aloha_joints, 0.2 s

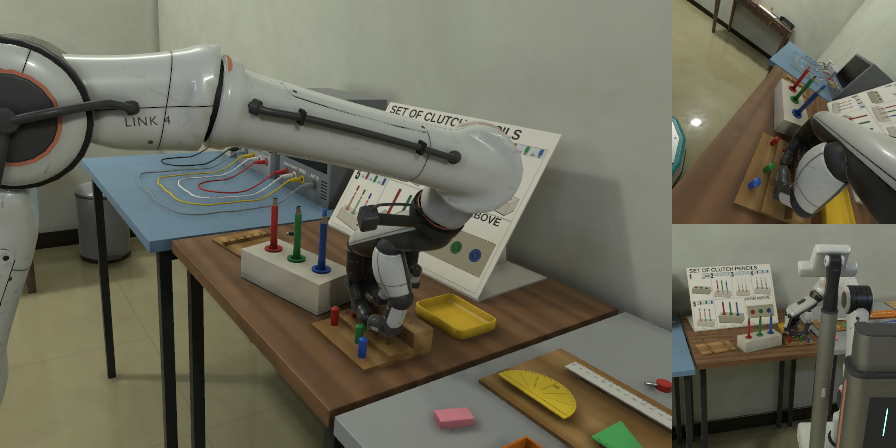R joints -2 12 91 8 99 -130, 545 154 18, -1 0 -100, -9 100 1, 0, tips 24 55 155, 26 76 158, 9 61 105, -14 57 94, -30 55 85. Torso joints 162. Camera 249 -454 388, 34 89 -32, 94 -34 6
[-0.040, 0.208, 1.585, 0.132, 1.719, -2.267, 0.00, 0.024, 0.055, 0.155, 0.026, 0.076, 0.158, 0.009, 0.061, 0.105, -0.014, 0.057, 0.094, -0.030, 0.055, 0.085, 0.162]

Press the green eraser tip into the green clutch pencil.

[-0.040, 0.208, 1.586, 0.132, 1.718, -2.267, 0.00, 0.025, 0.062, 0.151, 0.027, 0.069, 0.153, 0.009, 0.061, 0.100, -0.014, 0.057, 0.090, -0.029, 0.056, 0.081, 0.162]
